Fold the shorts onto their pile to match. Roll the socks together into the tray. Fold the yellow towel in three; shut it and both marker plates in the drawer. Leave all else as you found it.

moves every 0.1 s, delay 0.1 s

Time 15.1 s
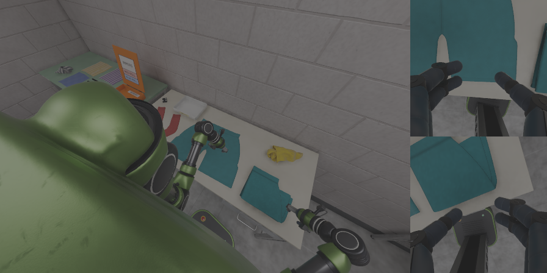C554 R607686267513597521565508425043t500469646i512529646m488529646e540655200 L520685359513597520585499447043t500531645i512470646m488470646e467655280 E542555

B508550507
B509555507
B510558507
B510561508
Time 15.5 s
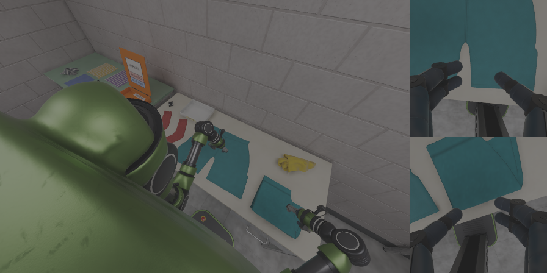C554 R607686267513597521565508425043t500469646i512529646m488529646e540655200 L520685359513597520585499447043t500531645i512470646m488470646e467655280 E542555

B510564509
B510567509
B510568509
B511568509
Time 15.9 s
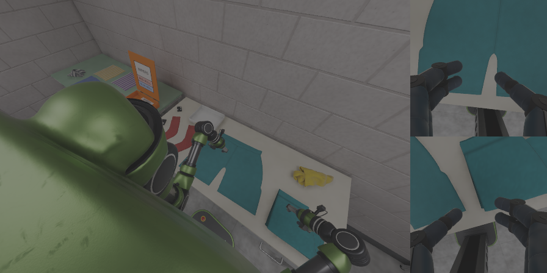C554 R607686267513597521565508425043t500469646i512529646m488529646e540655199 L520686358513597520585499447043t500531645i512470646m488470646e467655279 E542555

B511569509
B511569509
B511568509
B511567509
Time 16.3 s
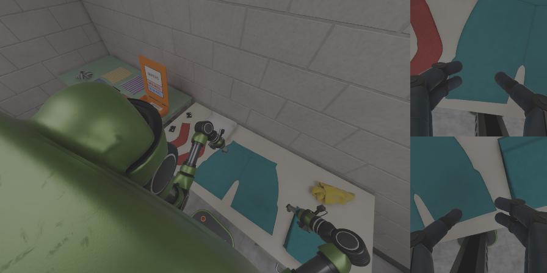C554 R607686267513597521565507425043t500469646i512529646m488529646e542655196 L521686358513597520585499447043t500531645i512470646m488470646e470655276 E542555

B511565509
B510563508
B509559508
B509556507
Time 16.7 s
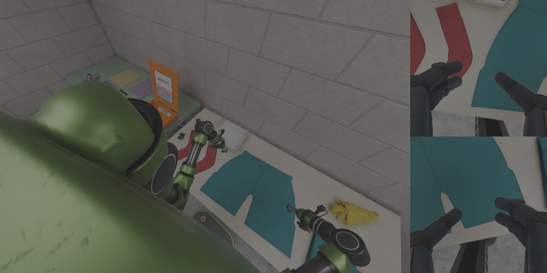C554 R607686267513597520565507425043t500469646i512529646m488529646e540655198 L521686358513597520585499447043t500531645i512470646m488470646e468655278 E542555

B509552507
B508548506
B506543506
B506538505
